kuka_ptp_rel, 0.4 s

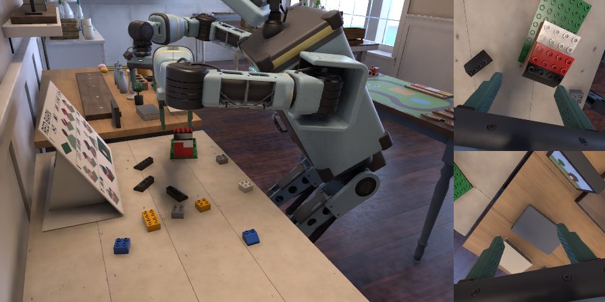R joints 140 49 -103 92 101 -90 -30, 559 -304 179, 1 0 -100, 95 -32 0, 77. L joints 128 10 -92 101 -85 88 9, 438 -26 127, 0 0 -100, -99 -15 0, 77. Torso joints 321. Base. Camera 427 1066 561, -13 -89 -44, -99 13 3

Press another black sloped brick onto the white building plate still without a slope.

R: PTP_REL {A1 0.26, A2 0.07, A3 0.11, A4 0.10, A5 0.08, A6 -0.20, A7 0.05}
L: PTP_REL {A1 -0.85, A2 1.62, A3 -2.89, A4 -10.87, A5 -0.69, A6 -2.20, A7 17.03}
L: GRIP(86.4)
SET_torso({t1 -1.8})
